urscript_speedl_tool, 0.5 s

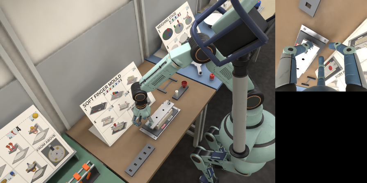R -91 1058 750, -1 100 -1, -79 0 62, 49, tips 0 -36 148, 26 16 147, -27 16 146. Base. Camera 1146, -9 73 68, 99 12 0

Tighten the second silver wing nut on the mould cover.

speedl(in_tool([-0.010, 0.021, 0.000, 0.00, 0.00, 0.00]), a=5)
rq_move(195)
set_thumb([0.000, 0.011, -0.003])
set_index([0.000, 0.000, 0.000])
set_middle([0.000, 0.000, 0.000])
set_base([0.000, 0.000, 0.000])
